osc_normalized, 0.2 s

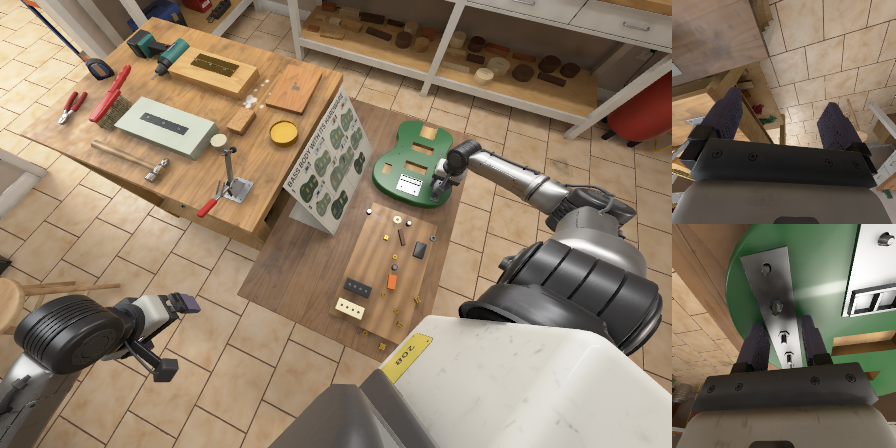R 271 -629 52, 0 0 -100, 90 43 0, 41. L 400 240 315, 0 0 -100, 0 100 0, 94. Base. Camera 201 -36 808, 26 -23 -94, -66 -75 0

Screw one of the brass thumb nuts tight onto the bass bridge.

[-0.005, 0.013, 0.100, 0.000, 0.000, 0.000, 0.12, 0.000, 0.000, 0.000, 0.000, 0.000, 0.000, -1.00, 0.000, 0.000, 0.000]
